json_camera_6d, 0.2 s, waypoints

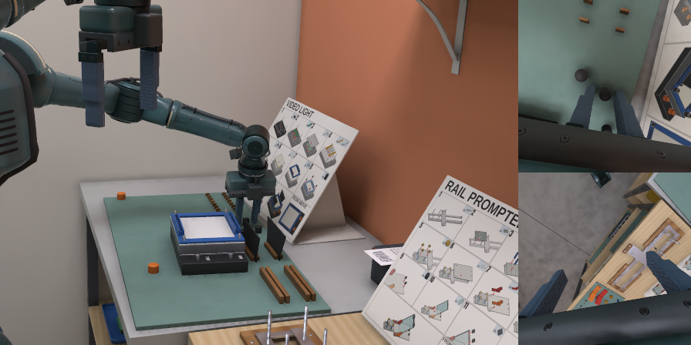R -164 -78 881, -4 96 27, 37 -24 90, 110. L -30 109 1756, -11 86 49, 96 -4 28, 28. Base. Camera 620, 4 -96 -28
{"right": {"position": [-0.164, -0.078, 0.881], "rotation": [-0.930, -0.137, 0.341, 0.365, -0.240, 0.899], "gripper": 0.110}, "left": {"position": [-0.030, 0.109, 1.756], "rotation": [-0.262, -0.504, 0.823, 0.959, -0.039, 0.282], "gripper": 0.028}, "base": [0.000, 0.000, 0.000]}

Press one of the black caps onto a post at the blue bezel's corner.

{"right": {"position": [-0.164, -0.078, 0.881], "rotation": [-0.930, -0.137, 0.341, 0.365, -0.240, 0.899], "gripper": 0.110}, "left": {"position": [-0.030, 0.113, 1.758], "rotation": [-0.263, -0.504, 0.823, 0.959, -0.041, 0.282], "gripper": 0.028}, "base": [0.000, 0.000, 0.000]}
